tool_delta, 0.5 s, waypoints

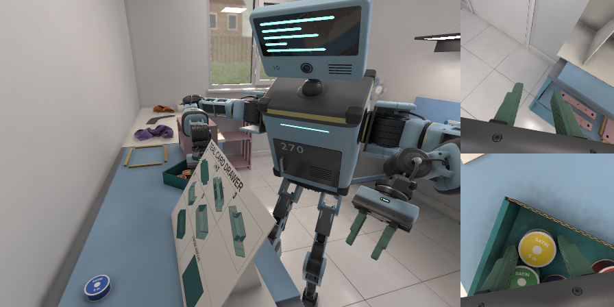R -115 467 815, 3 99 -17, -99 0 -17, 58. L 286 364 367, -55 70 -45, -63 0 78, 40. Base. Camera 509, 0 38 92, 100 -1 0

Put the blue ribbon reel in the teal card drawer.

R524553432498504515515 L500500500 B500500500
